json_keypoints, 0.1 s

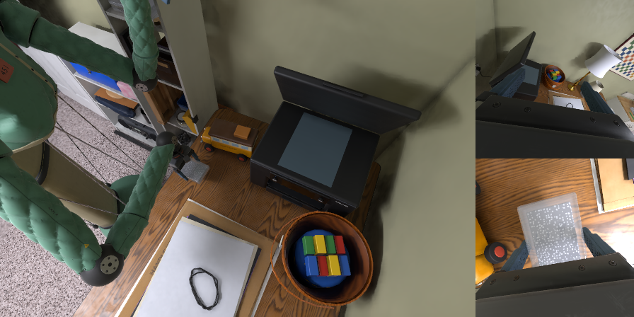R 567 -222 79, 27 -26 -93, -70 -71 0, 99. L 715 -96 781, 54 -78 -32, -74 -62 25, 110. Camera 668 -797 1121, 11 47 -88, 96 -29 -4
{"right": {"points": [535.1, -190.5, 190.2, 608.7, -179.5, 78.8, 525.2, -264.5, 78.9]}, "left": {"points": [650.1, -2.4, 819.1, 667.3, -136.0, 797.2, 763.6, -55.0, 764.5]}}

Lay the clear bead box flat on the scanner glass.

{"right": {"points": [550.9, -198.1, 231.7, 620.5, -186.8, 120.3, 548.0, -268.7, 120.4]}, "left": {"points": [650.3, -2.5, 818.8, 667.5, -136.1, 797.0, 763.8, -55.1, 764.4]}}
